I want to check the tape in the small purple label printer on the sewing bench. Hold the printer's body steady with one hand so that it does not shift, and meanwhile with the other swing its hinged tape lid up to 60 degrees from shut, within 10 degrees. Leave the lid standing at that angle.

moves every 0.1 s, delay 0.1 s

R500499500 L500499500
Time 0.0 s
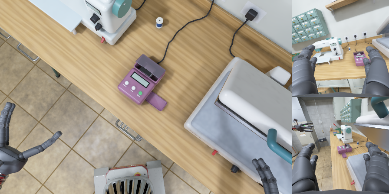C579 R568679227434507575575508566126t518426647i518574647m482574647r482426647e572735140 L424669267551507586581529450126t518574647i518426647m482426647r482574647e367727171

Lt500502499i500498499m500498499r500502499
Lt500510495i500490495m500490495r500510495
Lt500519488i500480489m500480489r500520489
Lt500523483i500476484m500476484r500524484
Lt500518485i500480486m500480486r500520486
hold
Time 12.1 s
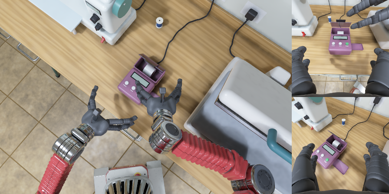C579 R512710302496564577600500505126t518426647i518574646m482574646r482426647e584700224 L472721288550556566579500439126t518590637i518410637m482410637r482590636e406733192

done
